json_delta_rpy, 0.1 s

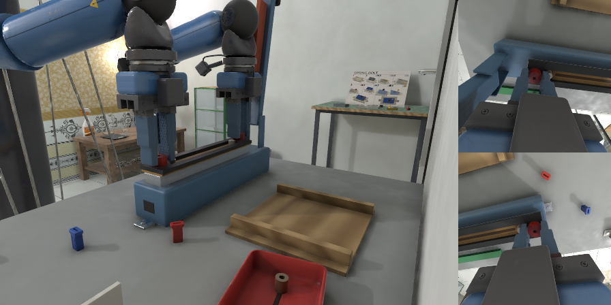R 402 -209 106, 0 0 -100, -41 -91 0, 23. L 489 4 108, 0 0 -100, -42 -91 0, 24. Base. Camera 601 -612 224, -20 95 -25, 98 21 1

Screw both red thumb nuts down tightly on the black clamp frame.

{"right": {"rotation": {"roll": 0.0, "pitch": 0.0, "yaw": -12.3}, "grip": 0.21}, "left": {"rotation": {"roll": 0.0, "pitch": 0.0, "yaw": -12.3}, "grip": 0.22}}
